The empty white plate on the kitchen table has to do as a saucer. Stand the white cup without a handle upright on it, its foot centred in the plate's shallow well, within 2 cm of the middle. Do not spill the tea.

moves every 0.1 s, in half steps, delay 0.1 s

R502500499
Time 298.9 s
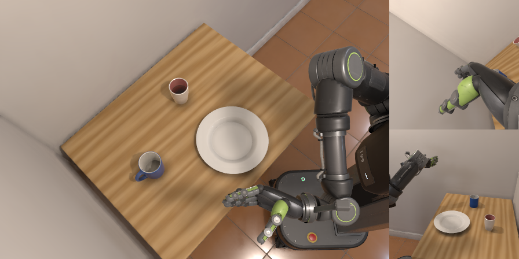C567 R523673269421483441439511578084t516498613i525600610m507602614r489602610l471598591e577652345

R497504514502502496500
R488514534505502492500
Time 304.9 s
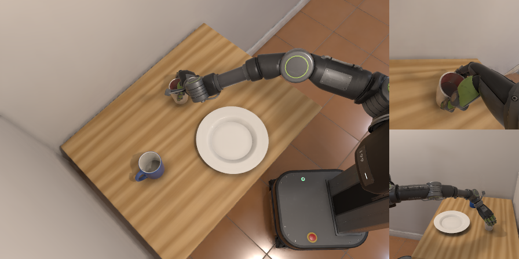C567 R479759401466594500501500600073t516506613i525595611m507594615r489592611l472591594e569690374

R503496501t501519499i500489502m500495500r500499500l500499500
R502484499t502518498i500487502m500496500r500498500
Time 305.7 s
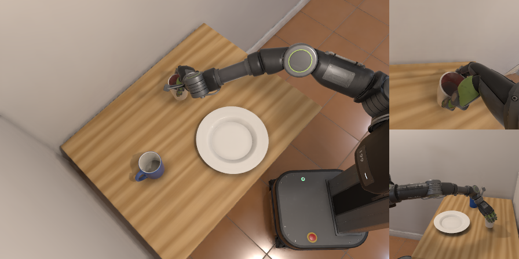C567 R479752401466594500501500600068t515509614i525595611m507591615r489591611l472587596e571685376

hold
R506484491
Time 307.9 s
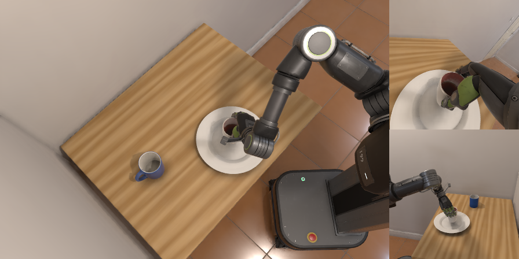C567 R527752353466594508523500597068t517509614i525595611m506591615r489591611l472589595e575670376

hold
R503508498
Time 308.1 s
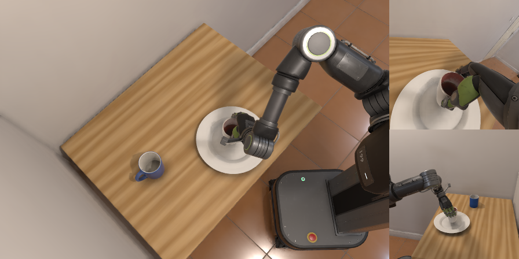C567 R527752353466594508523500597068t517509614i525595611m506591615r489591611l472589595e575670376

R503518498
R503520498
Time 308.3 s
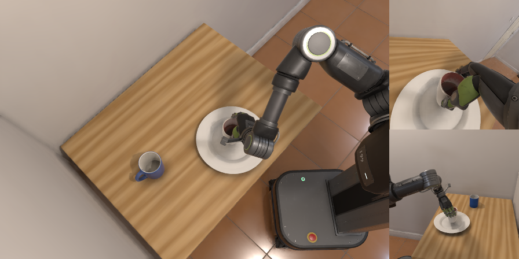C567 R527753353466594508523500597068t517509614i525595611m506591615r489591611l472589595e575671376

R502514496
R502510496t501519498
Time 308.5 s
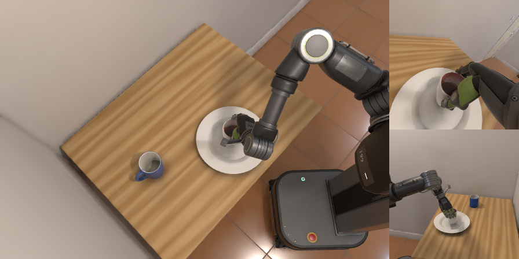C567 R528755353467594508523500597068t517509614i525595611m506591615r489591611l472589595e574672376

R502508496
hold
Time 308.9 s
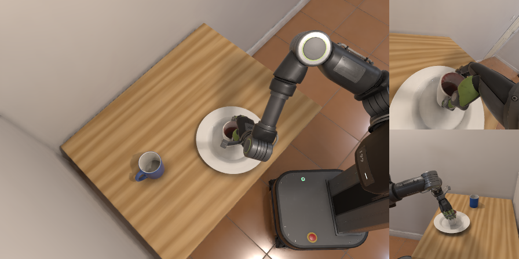C567 R528758353467594508523500597068t515509613i525595611m506591615r489591611l472589595e573673375

R502498499t502510500i500495501m500499500l500501500
Rt501500500i500499500m500499500l500501500
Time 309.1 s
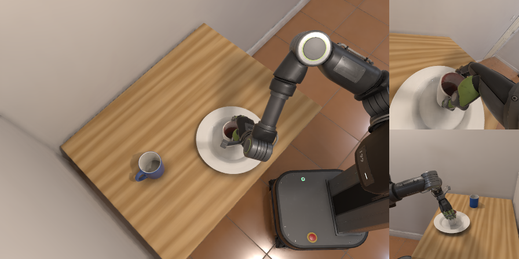C567 R528758353467594508523500597068t515509613i525595611m506591615r489591611l472589595e573673375

Rt500499500i500501500m500501500r500501500
Rt500499500m500502500r500502500l500501499
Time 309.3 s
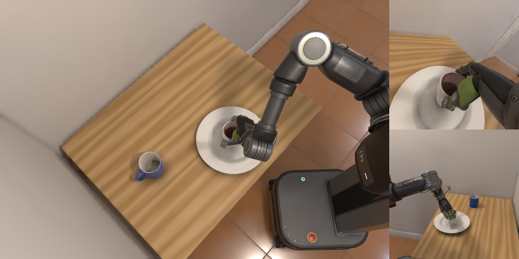C567 R528758353466594508523500597069t515508613i525595611m506591615r489591611l472590595e573673375

Rt500499500m500503500r500503500l500502499
Rt500498500m500504500r500504500l500503499
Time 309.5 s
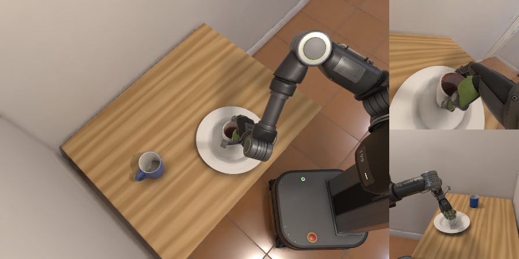C567 R528758353466594508523500597072t515506613i525598611m507592615r489592611l472589595e574673375

Rt500491500i500499500m500509500r500508499l499506497
Rt501490500i500501500l499506497
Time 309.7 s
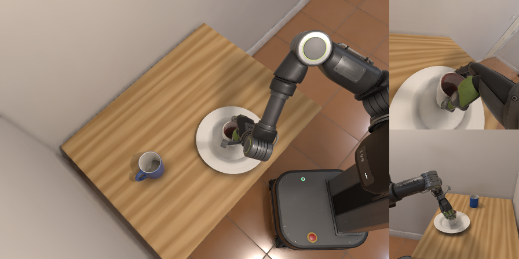C567 R528757353466594508523500597074t515505613i525598611m507594615r489595611l472589595e574673375

Rt501494500i500502499l499506497
Rt501499500i500504499
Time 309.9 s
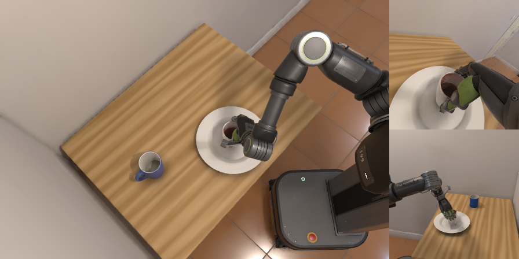C567 R528757353466594508523500597084t515498613i525597611m507600615r489600610l472592594e574673375

R501490497t501502500i500504498r500501500l499504498
R501472497i500504499l500502499
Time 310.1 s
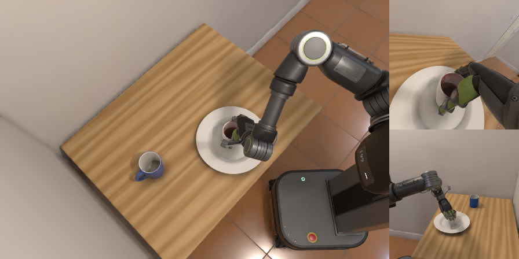C567 R528757353466594508523500597084t516497613i525598611m507602615r489601610l471595592e574673375

R503446498
R506422498i500502500
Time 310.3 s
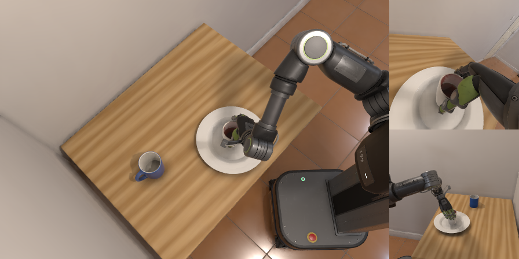C567 R528755353466594508523500597084t516498613i525599610m507602615r489602610l471597591e574672375

R518410498
R535412495
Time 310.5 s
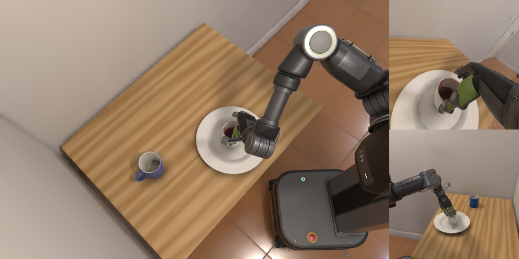C567 R528748353466594508523500597084t516498613i525601609m507602615r489602610l471597591e577668377

R557426492
R576442492e545464521
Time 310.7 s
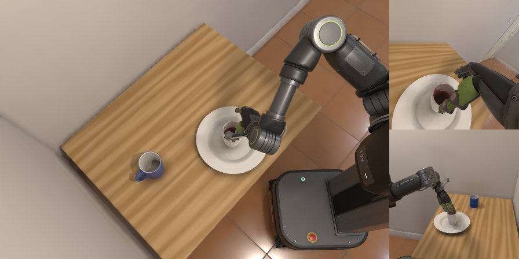C567 R531739352466594508523500597084t516498613i525599610m507602615r489602610l471597591e581664380

R577458494e542462514
R566472496e537462505
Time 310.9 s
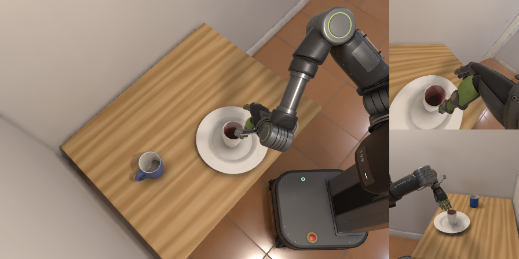C567 R538733352466594508523500597084t517498613i525599610m507602615r489602610l471597591e585661382

R544484495e525472498
R521492496e512484497
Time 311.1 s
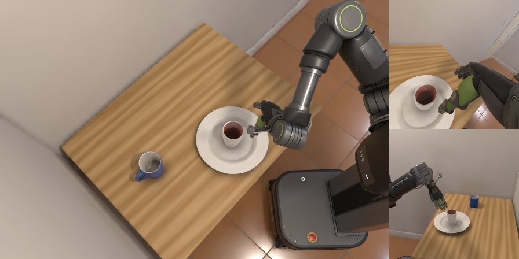C567 R545730352466594508523500597084t516498613i525599610m507602615r489602610l471597591e589657383

hold
hold
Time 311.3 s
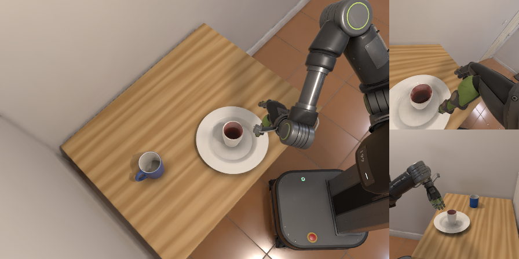C567 R548729351466594508523500597084t516498613i525599610m507602615r489602610l471597591e591655383

hold
R502500499
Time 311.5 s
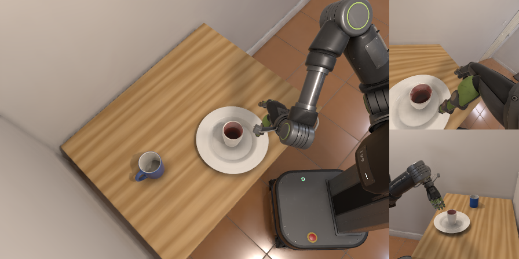C567 R548729351466594508523500597084t516498613i525599610m507602615r489602610l471597591e591655383

hold
hold
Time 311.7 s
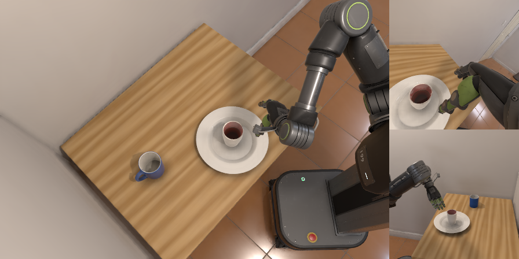C567 R548729351466594508523500597084t516498613i525599610m507602615r489602610l471597591e591655383

hold
hold
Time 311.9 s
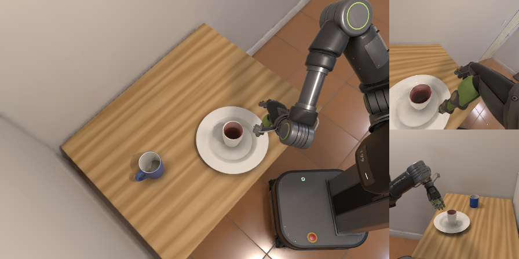C567 R548729352466594508523500597084t516498613i525599610m507602615r489602610l471597591e591655383

hold
hold
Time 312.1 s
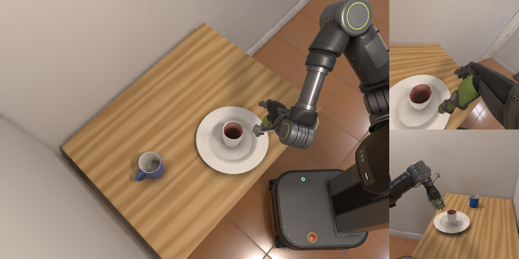C567 R548729352466594508523500597084t516498613i525599610m507602615r489602610l471597591e591655383

hold
hold
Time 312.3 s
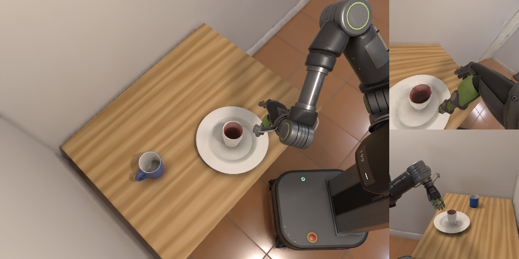C567 R548729352466594508523500597084t516498613i525599610m507602615r489602610l471597591e591655383

done
